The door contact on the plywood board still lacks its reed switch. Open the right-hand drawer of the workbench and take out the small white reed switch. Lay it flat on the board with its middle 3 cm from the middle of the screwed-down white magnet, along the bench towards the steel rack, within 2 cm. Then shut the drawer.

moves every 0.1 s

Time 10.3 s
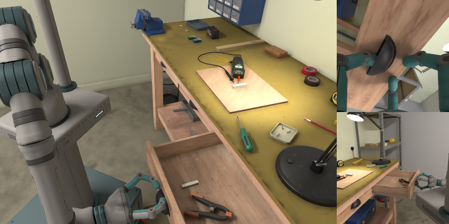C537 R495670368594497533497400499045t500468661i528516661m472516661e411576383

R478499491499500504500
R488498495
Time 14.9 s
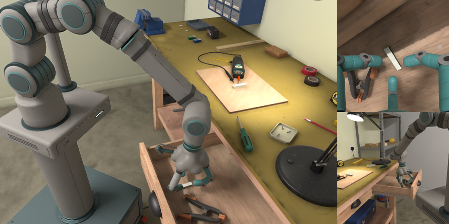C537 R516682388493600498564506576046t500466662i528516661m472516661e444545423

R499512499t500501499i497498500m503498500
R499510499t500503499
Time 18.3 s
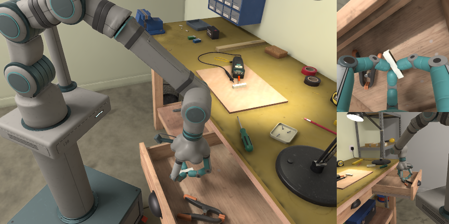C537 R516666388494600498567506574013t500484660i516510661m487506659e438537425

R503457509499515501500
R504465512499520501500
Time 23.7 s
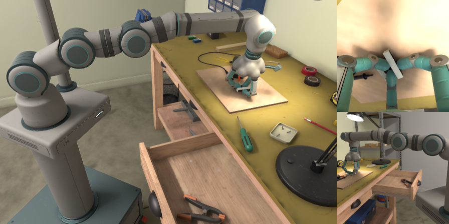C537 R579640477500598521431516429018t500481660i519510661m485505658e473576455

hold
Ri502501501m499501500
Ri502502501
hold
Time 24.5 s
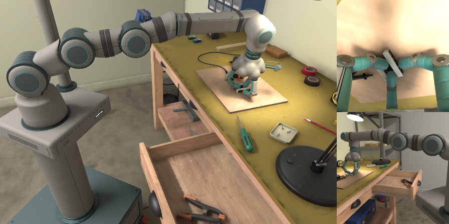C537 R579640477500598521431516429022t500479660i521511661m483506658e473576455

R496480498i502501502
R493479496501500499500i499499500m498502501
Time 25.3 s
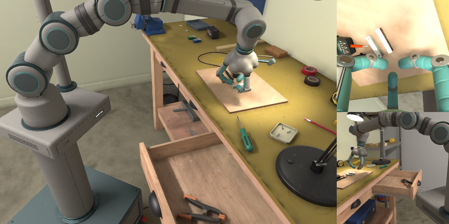C537 R568630470505596529432525431024t500478661i520511661m481510660e459545448

R472499480505500496500
R468499478506500496500
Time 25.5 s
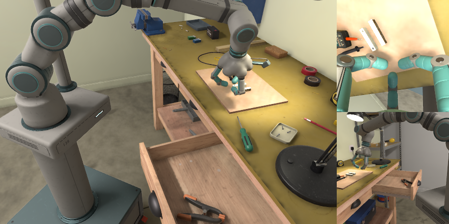C537 R562630466508594533433530432024t500478661i520511661m481510660e453537444

R466499476507499496500
R462499472507499495500
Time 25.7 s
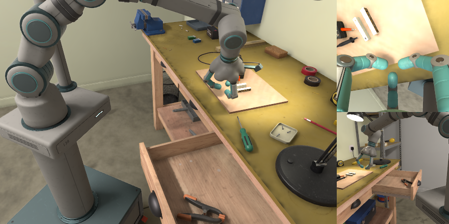C537 R555629461512592538435536433024t500478661i520511661m481510660e446530441

R457499469508500494500
R454500467507500492500
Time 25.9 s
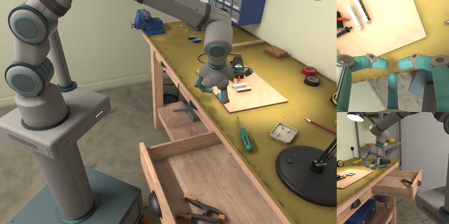C537 R545629454517589543437543436024t500478661i520511661m481510660e437524436

R452503465506500491500
R451505464505500490500
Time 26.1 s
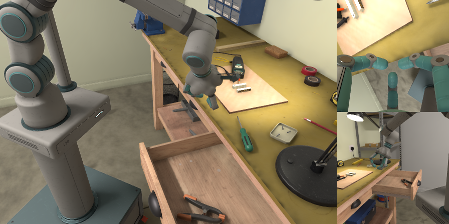C537 R535630446524585548440551438024t500478661i520511661m481510660e427519433

R451507463504500489500
R451509464502501488500
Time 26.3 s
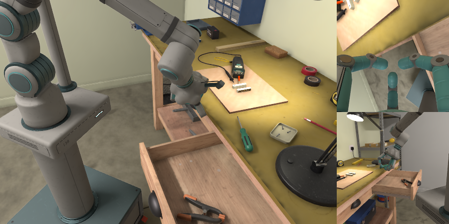C537 R524631438532580550445559441024t500478661i520511661m481510660e417516430

R451512464500501487500
R452513464499501486500
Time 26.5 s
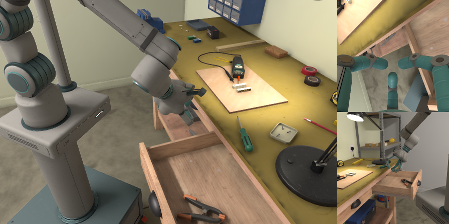C537 R513633430541576550451565442024t500478661i520511661m481510660e408514429

R453514465498501486500
R454513466498501486500
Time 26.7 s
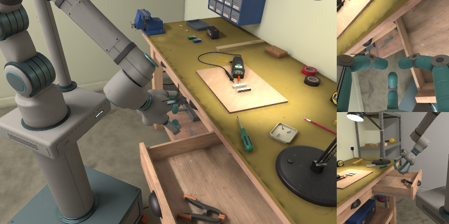C537 R503636422550572549458569442024t500478661i520511661m481510660e402514429

R456513467498502487500
R458513468498502487500
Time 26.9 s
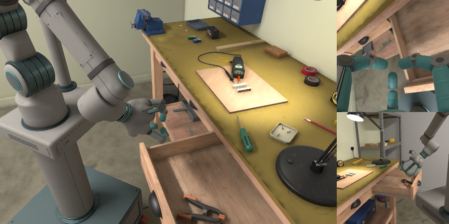C537 R493639414559566547464573441024t500478661i520511661m481510660e397514428

R460513469498501487500
R461514471498501487500
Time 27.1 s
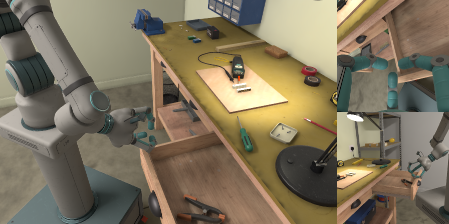C537 R484642407566560545471575441024t500478661i520511661m481510660e396516426

R464519472496501485500
R468526474494500482500
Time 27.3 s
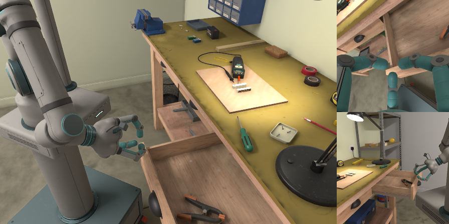C537 R476645401573553543480577439024t500478661i520511661m481510660e397519421

R478533479492500480500
R489540487490500479500
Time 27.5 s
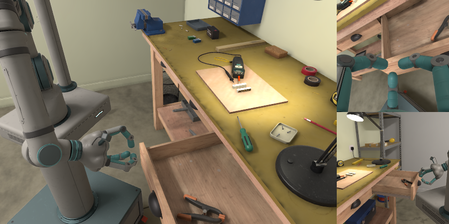C537 R471652396581543540492575435024t500478661i520511661m481510660e400525409

R498543493488500479500
R503542497488500480500
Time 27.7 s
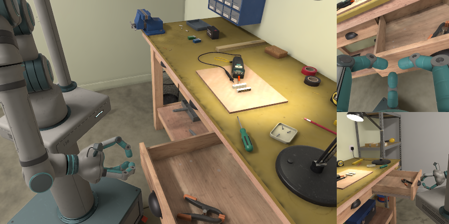C537 R471661394587533537504570429024t500478661i520511661m481511660e402537396

R505540498488500482500
R506537498489500483500
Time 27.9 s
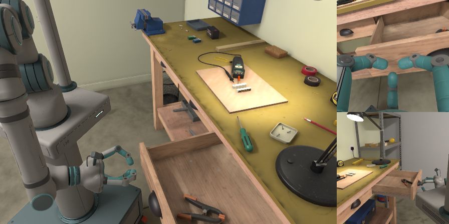C537 R472670393591523535514562423024t500478661i520511661m481511660e404550386

R509532500491500486500
R514525504493500490500
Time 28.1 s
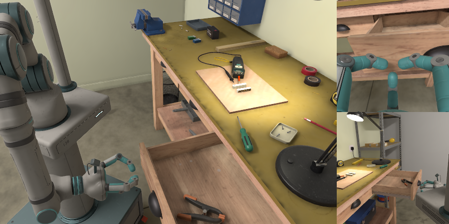C537 R474677393593514534521554419024t500478661i520511661m481511660e405562380

R517517506496500494500
R517510506498501498500
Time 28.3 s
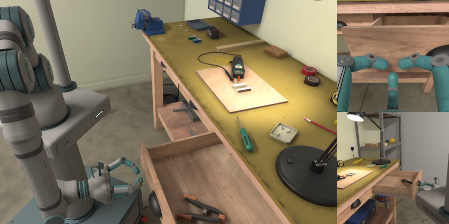C537 R477681394594510534525550417024t500478661i520511661m481511660e409568379

R513504504
hold
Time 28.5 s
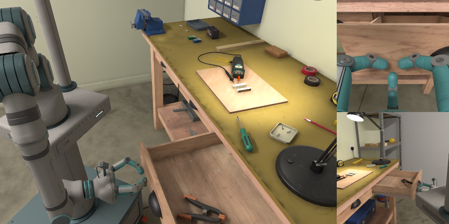C537 R481682395594510533524550417024t500478661i520511661m481511660e411569379

R501500500
hold
hold
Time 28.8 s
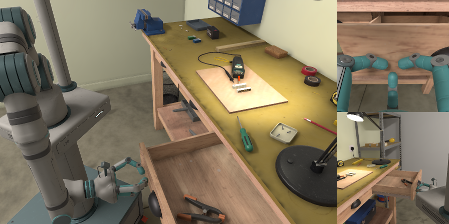C537 R481682395594510533524550417024t500478661i520511661m481511660e411569379

R506500502
R512500504
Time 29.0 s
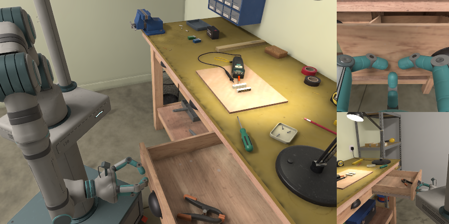C537 R482682396594510533524550417024t500478661i520511661m481511660e412569380

R515499506
R520499507t500499501
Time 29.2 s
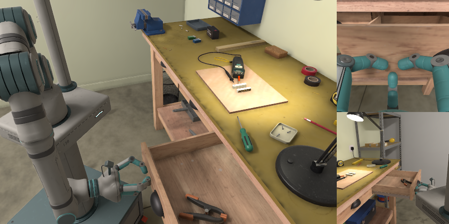C537 R485682397594510533524550417023t500479660i518511660m481511660e413569380

R529500510
R537500513
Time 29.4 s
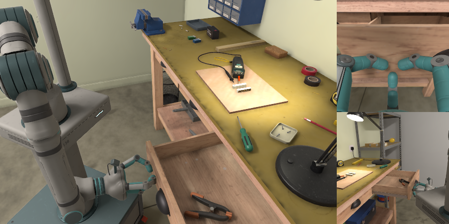C537 R490682399594510533524550417023t500479660i518511660m481511660e417569382

R542500515t500498502
R543500516i502500502
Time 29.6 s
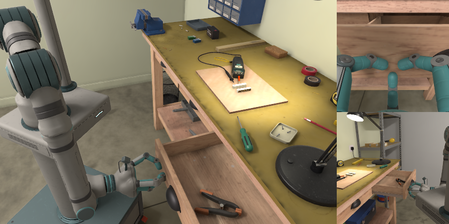C537 R499682402594510533524550417023t500479660i518511660m481511660e423570385

R543500515
R542500515
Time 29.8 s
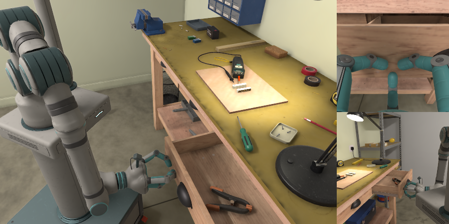C537 R508682405594510533524550417023t500479660i518511660m481511660e428570388

R542499515t500498503
R543499516i502500503
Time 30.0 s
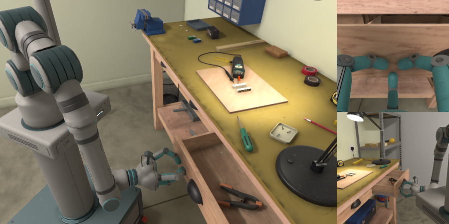C537 R517682408594510533524550417023t500479660i518511660m481511660e433571392

R543499516
R543499515t500497503
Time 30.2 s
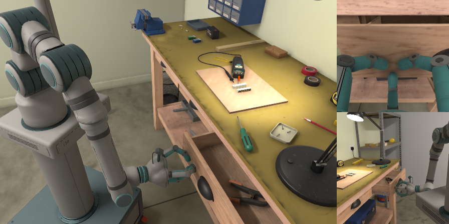C537 R526682411594510533524550417023t500479661i518511661m481511660e437571395

R543499515i503500502
R543499515
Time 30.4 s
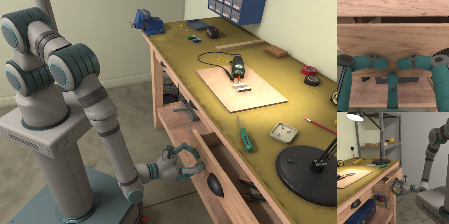C537 R535682414594510533524550417023t500479661i518511661m481511660e441573399

R543499516
R543499515t500497502i503501502
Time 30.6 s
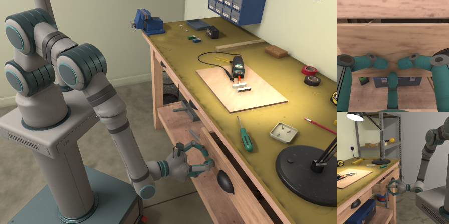C537 R544682418594510533524550417023t500478661i519511661m481511660e445574402

R540499515
R537499513
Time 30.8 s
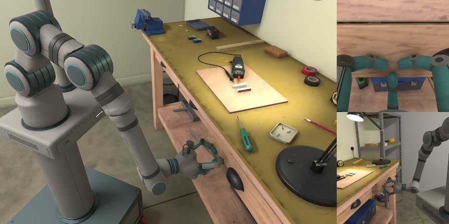C537 R553682421594510533524550417024t500478661i519511661m481511660e449576404

R528499510
R520498507t500497502
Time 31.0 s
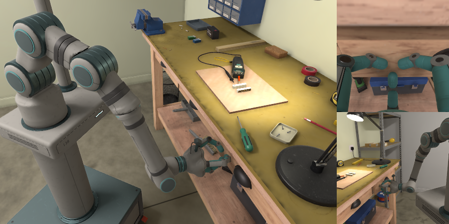C537 R559682423594510533524550417025t500477661i519511661m481511660e451578406

R516499505
R515498505
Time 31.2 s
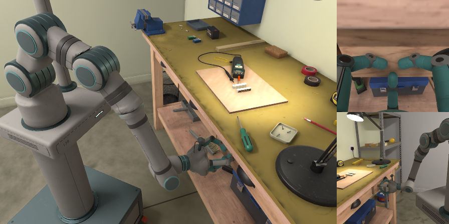C537 R562682424594510533524550417025t500477661i520511661m481511660e452578407

R514498505t500498502
R513499504
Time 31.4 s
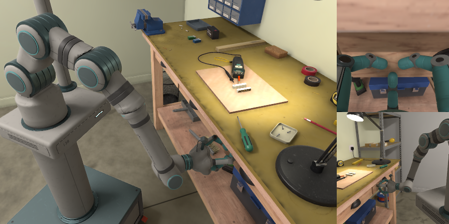C537 R564682425594510533524550417025t500477660i519511661m481511660e453579408

R511499503
Rt500498502i501501502
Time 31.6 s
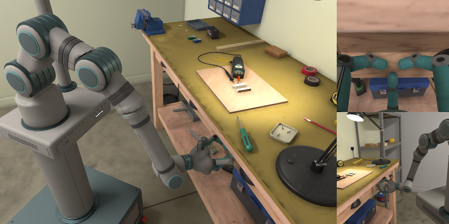C537 R564682425594510533524550417025t500477660i520511660m481511660e453579408

Rt500501500i497498499m503498498
Rt500504499i494496497m507497496
